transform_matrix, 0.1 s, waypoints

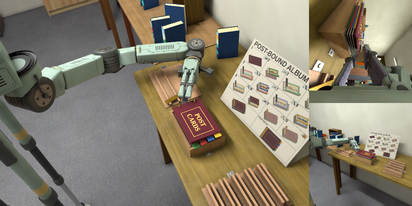R 674 -158 84, -73 -68 -9, -4 -10 99, 17. Camera 281 -781 817, 28 65 -71, 84 -53 -15
matrix: 0.681 -0.041 -0.731 0.674 -0.731 -0.095 -0.675 -0.158 -0.042 0.995 -0.095 0.084; gripper: 0.017

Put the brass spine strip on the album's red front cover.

matrix: 0.793 -0.157 -0.588 0.677 -0.603 -0.335 -0.724 -0.144 -0.083 0.929 -0.360 0.090; gripper: 0.030
